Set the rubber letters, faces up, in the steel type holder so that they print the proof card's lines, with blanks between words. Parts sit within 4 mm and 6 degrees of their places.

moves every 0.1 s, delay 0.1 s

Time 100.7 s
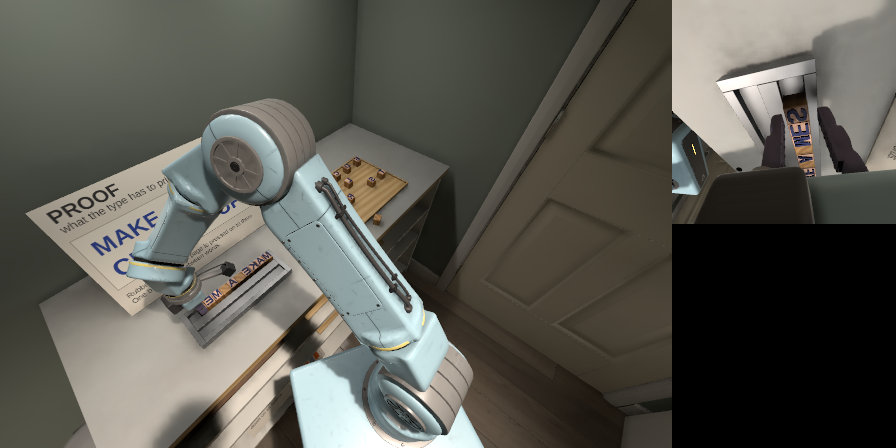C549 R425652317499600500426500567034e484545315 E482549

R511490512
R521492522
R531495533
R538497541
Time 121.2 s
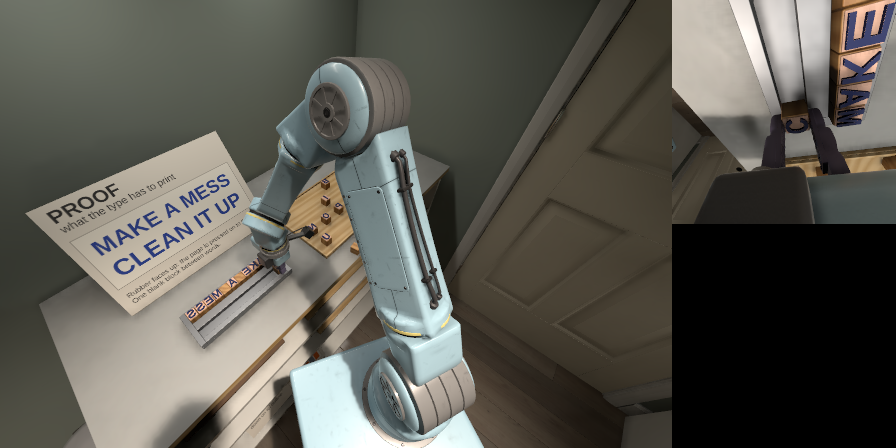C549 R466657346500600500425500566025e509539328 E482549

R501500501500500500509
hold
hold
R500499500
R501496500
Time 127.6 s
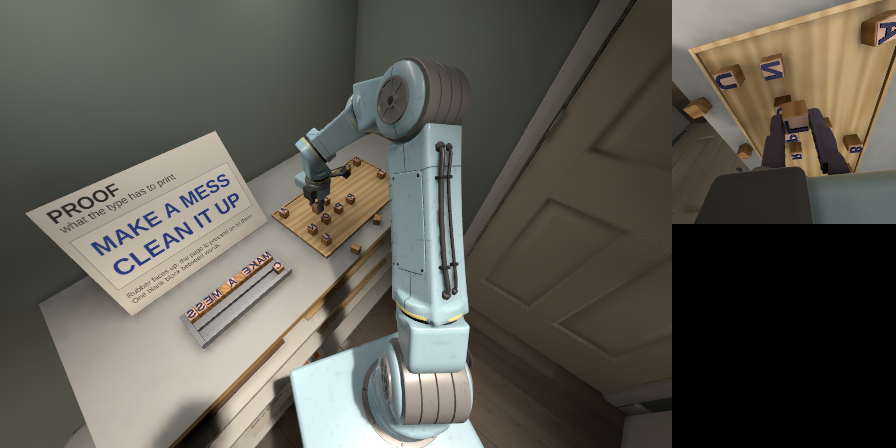C549 R489645388500600500426500567025e531544341 E482549

R468500445500499500500
R468501445
R468502445
R469503447
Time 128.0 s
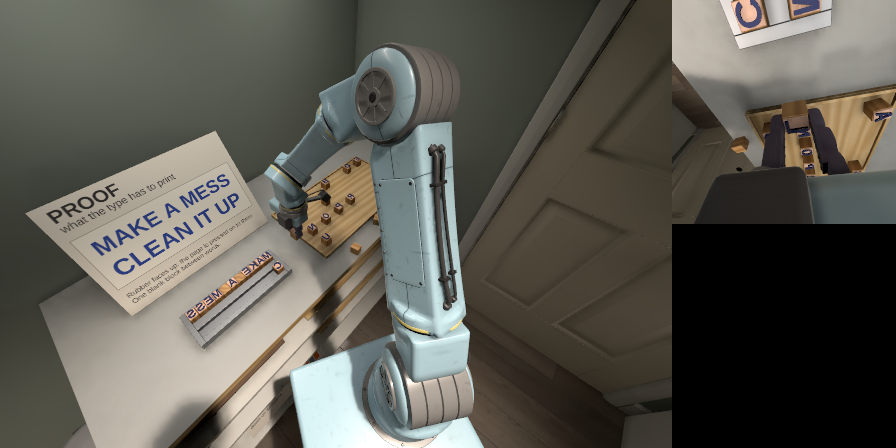C549 R473645360500600500425500566025e520536328 E482549

R473503453
R477503460
R484502473
R490500483
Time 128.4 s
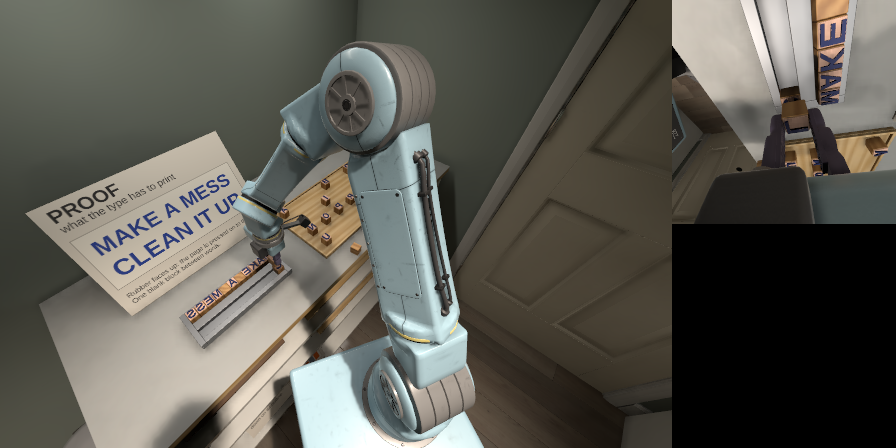C549 R463647343500600500425500566025e513535322 E482549

R496500492
hold
R500500500
hold
hold
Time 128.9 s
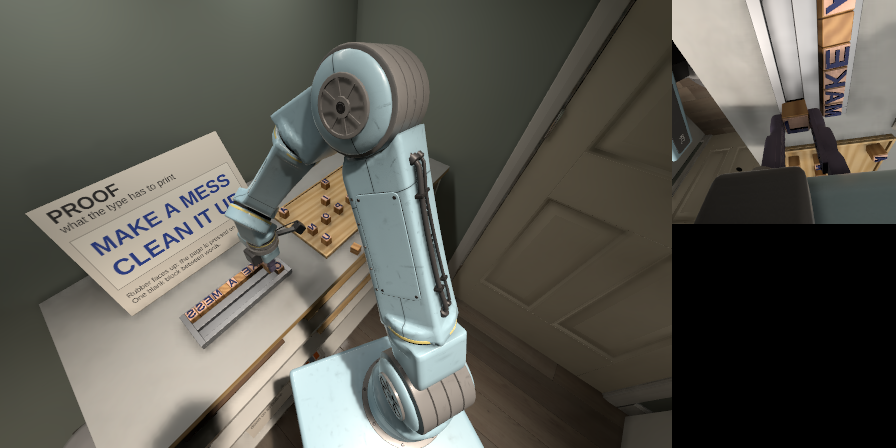C549 R462647341500600500425500566025e512534321 E482549

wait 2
R499504500
R498509500
R498513500
R500514500
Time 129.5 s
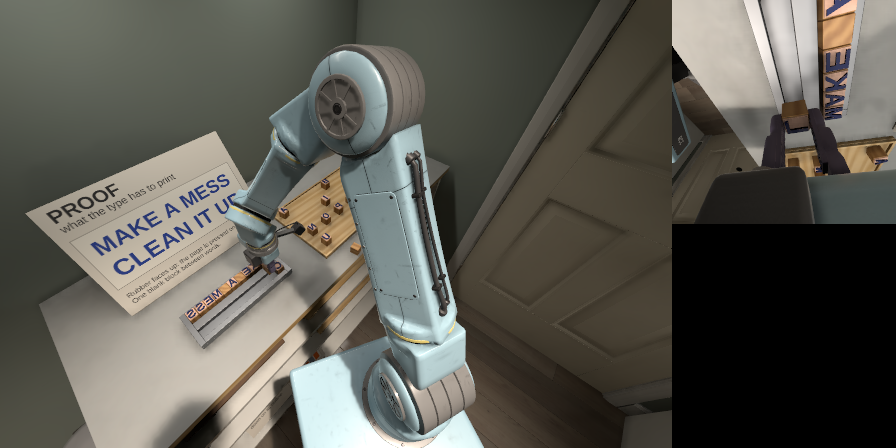C549 R462648341500600500425500566025e511535322 E482549

R500513500
R500511500
R502510501
R503508502
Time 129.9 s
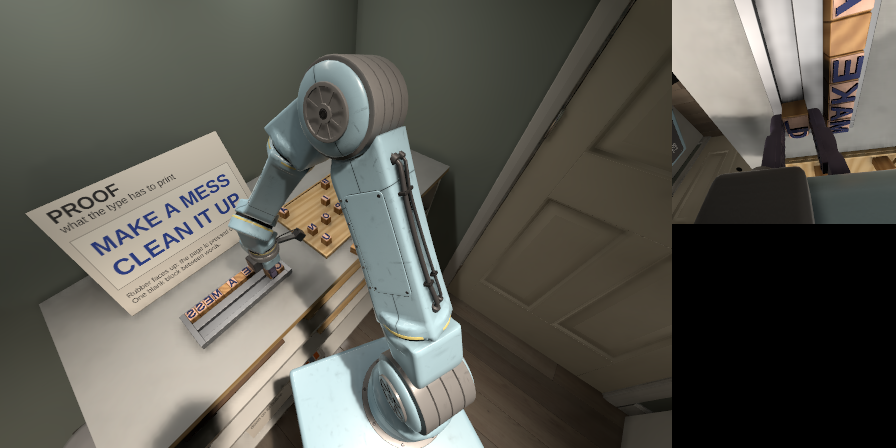C549 R462654341500600500425500566025e507538325 E482549

R501508502
R500504501
hold
hold
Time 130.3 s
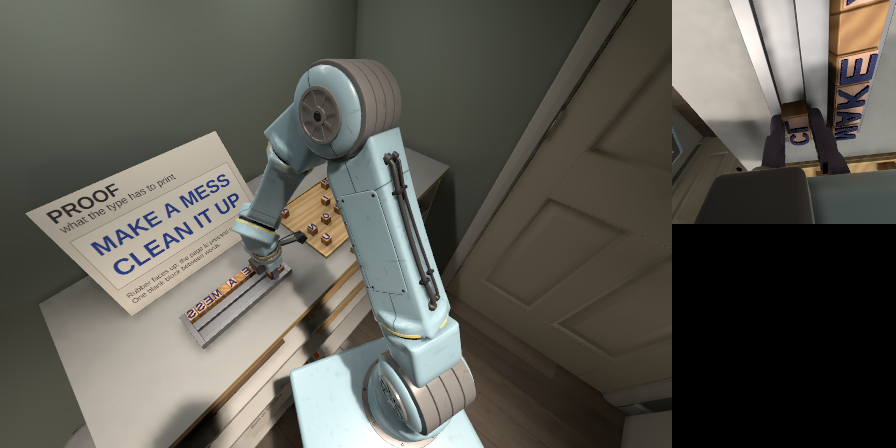C549 R462657341500600500425500566025e506539326 E482549

hold
R500501501500500500510
R500501501500500500509
R500500501
hold
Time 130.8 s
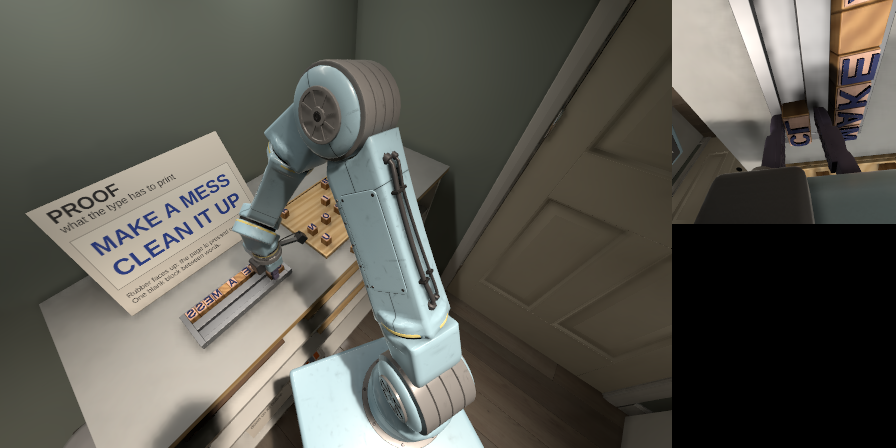C549 R462657341500600500425500566034e506540327 E482549

R500498500
R500496500
R501491499
R501486499
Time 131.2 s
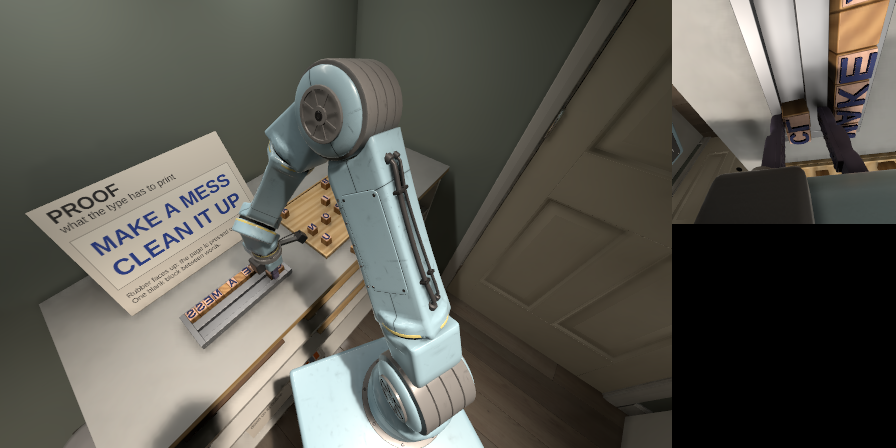C549 R463656341500600500425500566034e508538325 E482549

R501484502
R502487506501500499500
R507490515
R514493527502500498500
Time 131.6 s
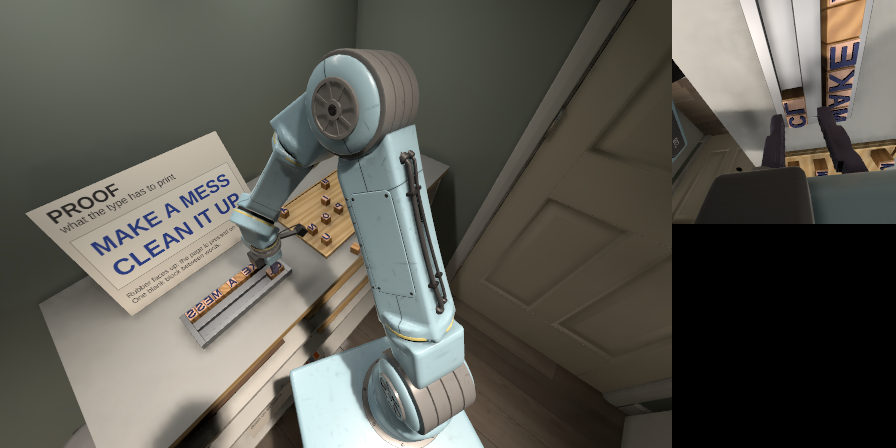C549 R463650342500600501425500566034e510536323 E482549

R522496541503499497500
R526498550504499497500
R530499557504499496500
R530500558504499496500
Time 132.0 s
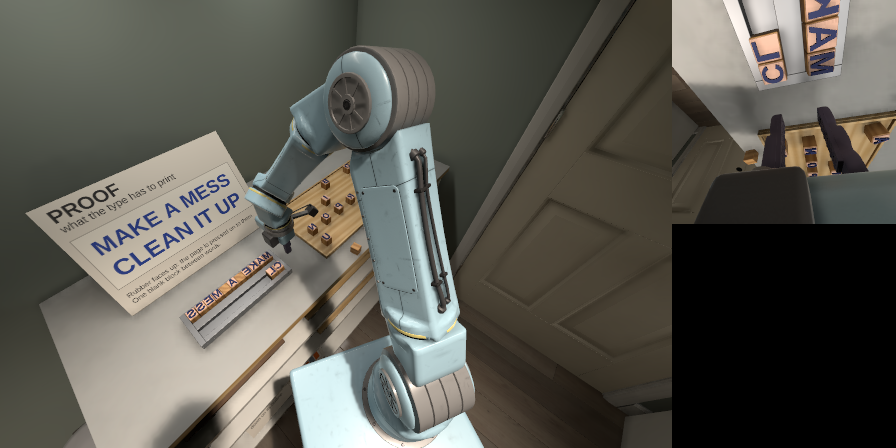C549 R472648359504600505425500566034e516537327 E482549

R530501557505499496500
R531500559505499496500
R530500559505499496500
R529501558505499496500
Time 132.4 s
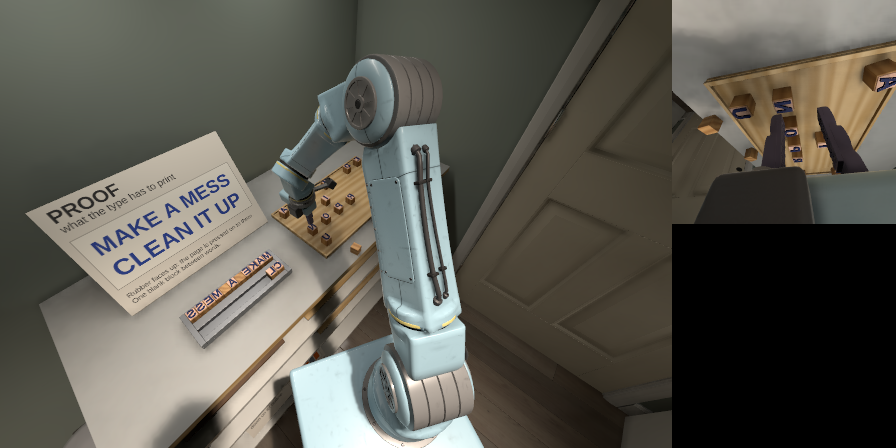C549 R485648385510599511424500564034e521542336 E482549

R529500557505499496500
R530500558505499497500
R529500558505499497500
R529500558505499496500
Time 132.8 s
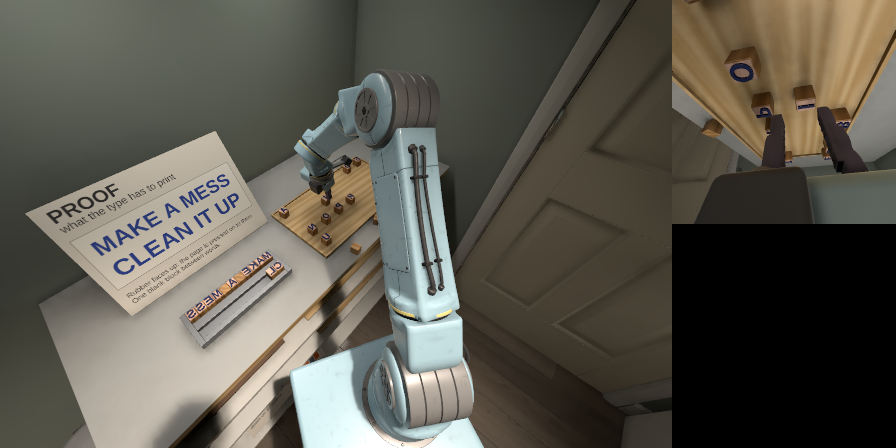C549 R500648413516597519423500563034e526552348 E482549

R528500558505499496500
R529501558505499497500
R529502558505499496500
R529502558505499496500
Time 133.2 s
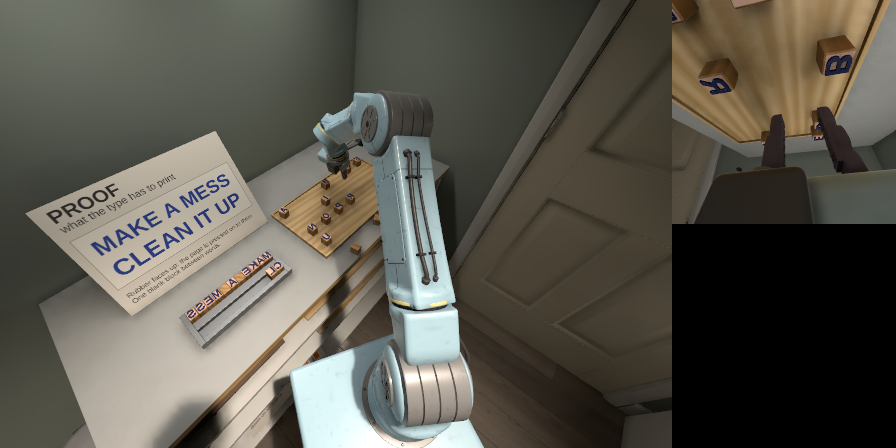C549 R513648439521594525422500562034e529566360 E482549

R526502555505499497500
R523501548505499497500
R516501536504499497500
R510501524
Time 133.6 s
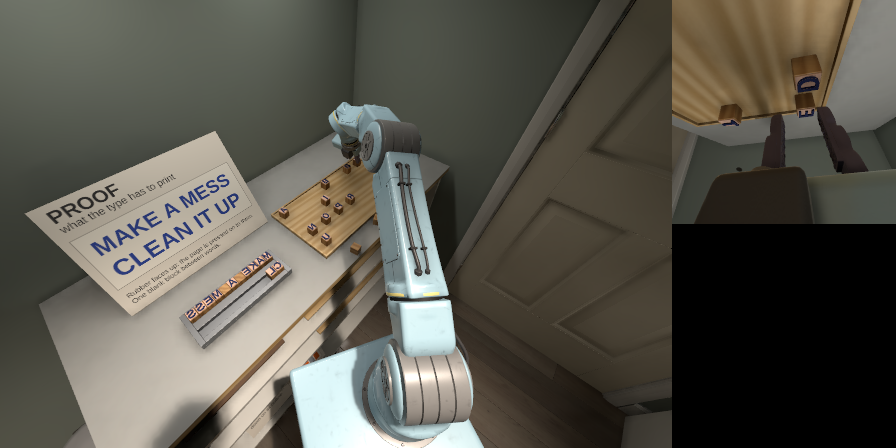C549 R524648461525591532421501562034e530584369 E482549

R505501514
hold
R499500501501500500500
R499500500
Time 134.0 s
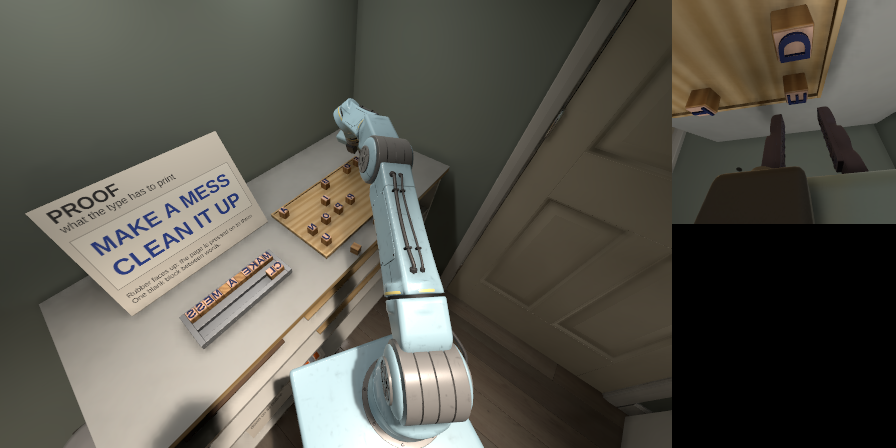C549 R527648466526591533421500561034e530588371 E482549

hold
hold
R499505501500501500500
R499511501500502500500
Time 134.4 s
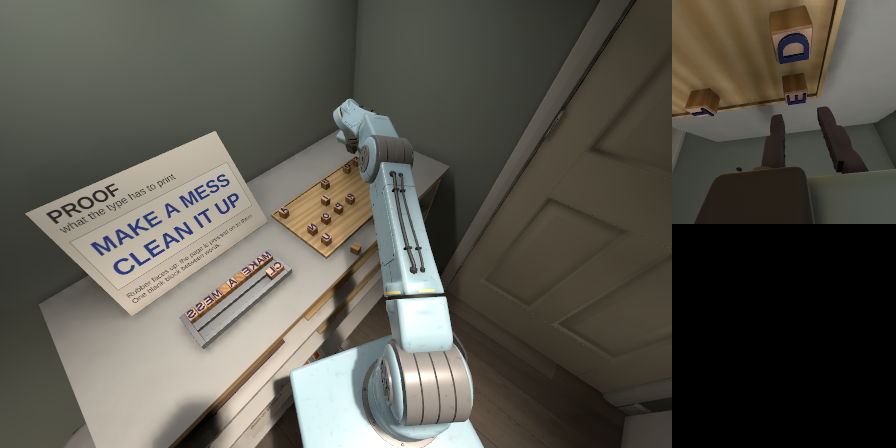C549 R526648466526591533421500562034e530588371 E482549

R499516501500502500500
R499515501
R499513501
R499508501
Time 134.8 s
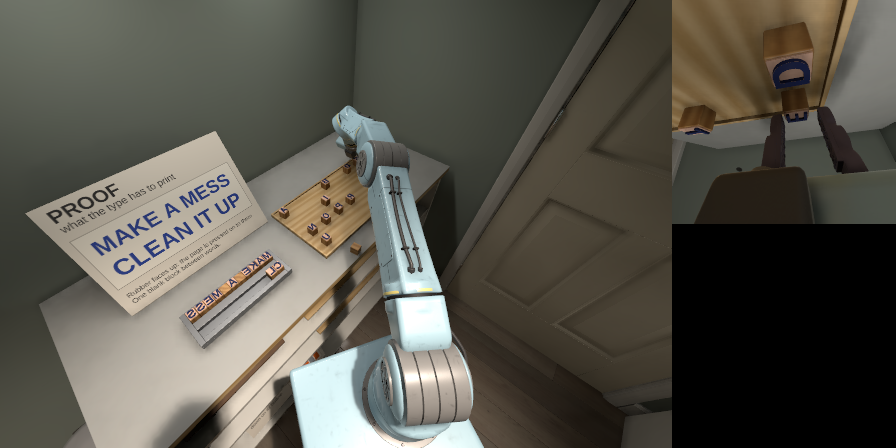C549 R526655467527591533423500563034e529592372 E482549

R499503500
R499501500
hold
R500500500500500500466
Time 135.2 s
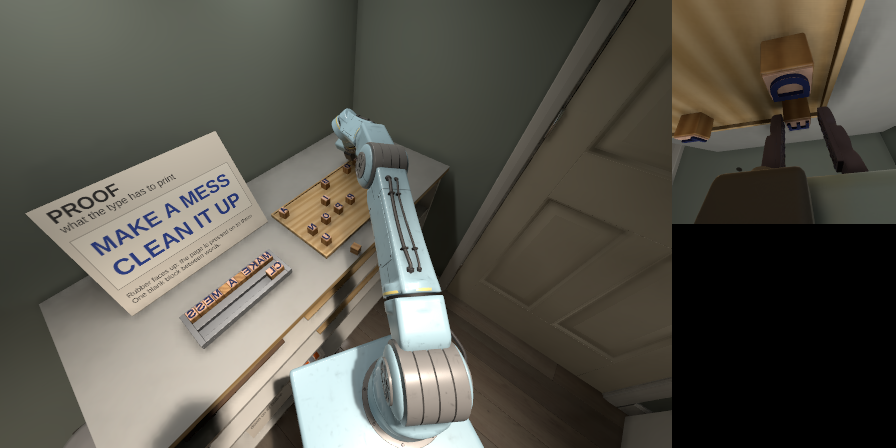C549 R526656467527591533423500563034e528593372 E482549

hold
hold
hold
hold
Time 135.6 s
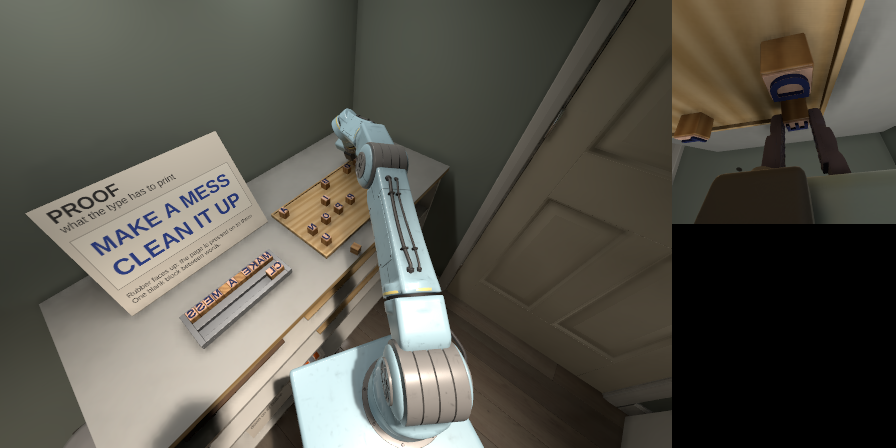C549 R526656467527591533423500563025e528593372 E482549

hold
R500491500
R500482500
R498478497
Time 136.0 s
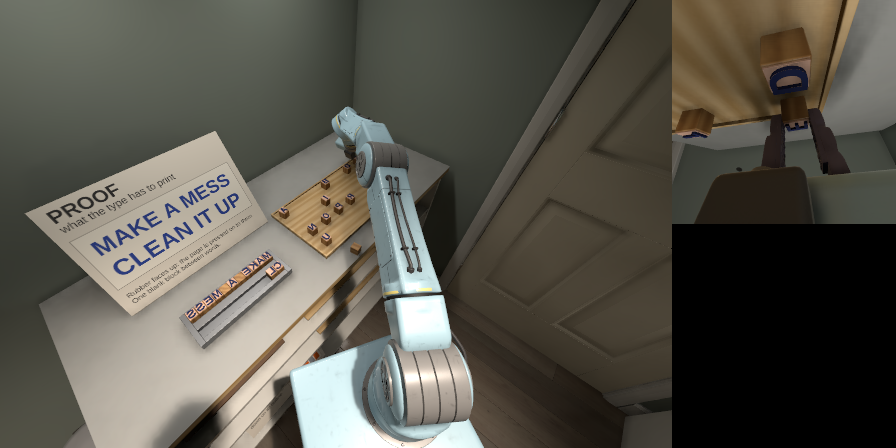C549 R526654467527591533423500563025e528593372 E482549

R496480492
R490483480
R484487469
R479491460
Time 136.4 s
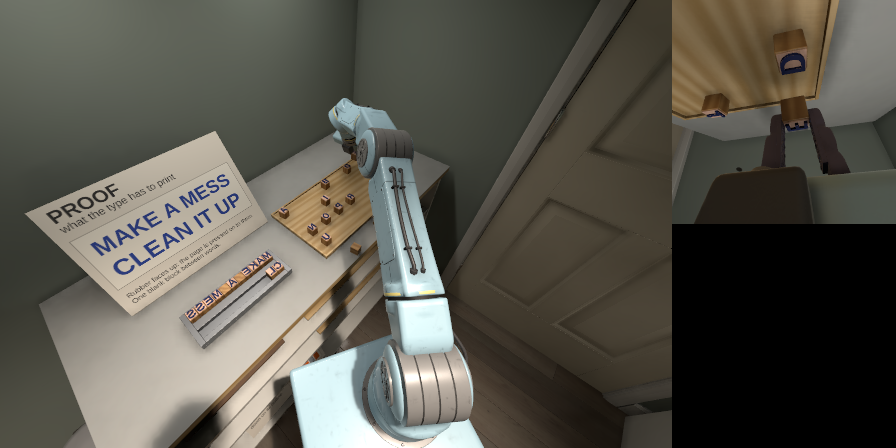C549 R522646461527591533423500563025e528583368 E482549

R477495456500501500500e495458476
R475497452
R473499448
R472499446
